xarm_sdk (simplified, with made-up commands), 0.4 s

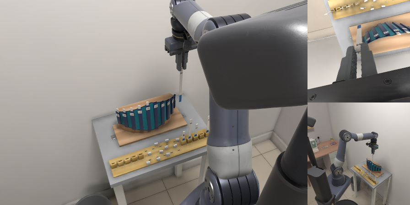R 446 -259 396, -2 1 -100, 37 93 0, 10. Base. Camera -66 370 976, 53 -50 -68, -71 -70 -4
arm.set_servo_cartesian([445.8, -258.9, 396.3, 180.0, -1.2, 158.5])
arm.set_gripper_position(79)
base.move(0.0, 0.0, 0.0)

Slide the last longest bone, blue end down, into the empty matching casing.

arm.set_servo_cartesian([522.7, -215.8, 394.0, 180.2, -1.5, 160.1])
arm.set_gripper_position(0)
